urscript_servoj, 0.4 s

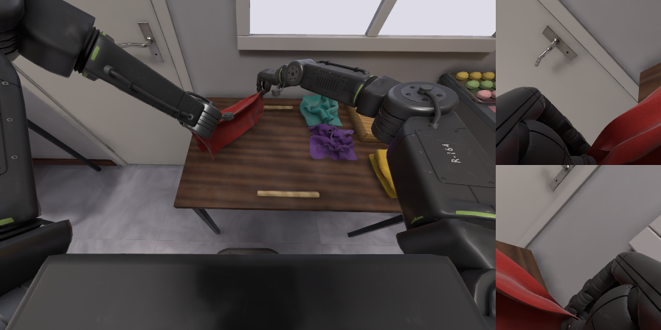R joints 88 22 -102 59 106 -22 -14, 722 -49 929, 26 21 -94, 70 63 34, 0, tips 13 31 104, 17 42 105, 3 43 106, -11 38 102, -24 40 92. L joints 126 16 -146 118 56 -76 140, 538 180 937, 26 22 -94, -79 -51 -34, 0, tips 12 -30 104, 14 -42 105, 3 -42 105, -11 -39 102, -23 -39 92. Torso joints 678. Base. Head 0 58. Camera 123 0 1334, 53 0 -85, 0 -100 0
servoj([1.5326, 0.3910, -1.7720, 1.0230, 1.8467, -0.3843, -0.2464]) # right
rq_move(255) # right
set_thumb([0.013, 0.031, 0.104]) # right
set_index([0.017, 0.042, 0.105]) # right
set_middle([0.003, 0.043, 0.106]) # right
set_ring([-0.011, 0.038, 0.102]) # right
set_little([-0.024, 0.040, 0.092]) # right
servoj([2.1938, 0.2731, -2.5511, 2.0608, 0.9753, -1.3189, 2.4502]) # left
rq_move(255) # left
set_thumb([0.012, -0.030, 0.104]) # left
set_index([0.014, -0.042, 0.105]) # left
set_middle([0.003, -0.042, 0.105]) # left
set_ring([-0.011, -0.039, 0.102]) # left
set_little([-0.023, -0.039, 0.092]) # left
set_torso([0.678])
set_base([0.000, 0.000, 0.0000])
set_head([0.0017, 1.0109])

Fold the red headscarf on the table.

servoj([1.4684, 0.2571, -1.6321, 0.7877, 1.9305, -0.4429, -0.4473]) # right
set_thumb([0.015, 0.048, 0.097]) # right
set_index([0.016, 0.032, 0.101]) # right
set_middle([0.004, 0.038, 0.103]) # right
set_ring([-0.011, 0.039, 0.102]) # right
servoj([2.2062, 0.3296, -2.5661, 2.0032, 0.9289, -1.3003, 2.3664]) # left
set_thumb([0.015, -0.048, 0.098]) # left
set_index([0.017, -0.031, 0.101]) # left
set_middle([0.004, -0.036, 0.103]) # left
set_head([0.0030, 1.0097])
